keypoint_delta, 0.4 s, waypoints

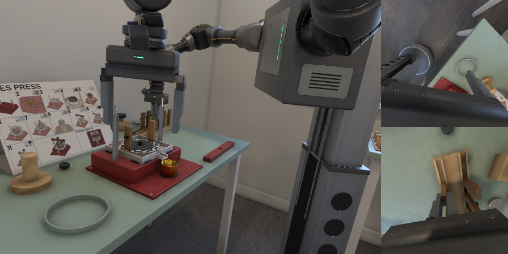R -148 315 1253, 0 100 0, -94 0 35, 11. L -74 117 430, 0 100 0, -99 0 15, 110. Base. Camera 1174, 2 27 96, 100 -9 0

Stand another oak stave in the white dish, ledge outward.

R500480500490500504510500496 L501500499499500502498501500 B500500501
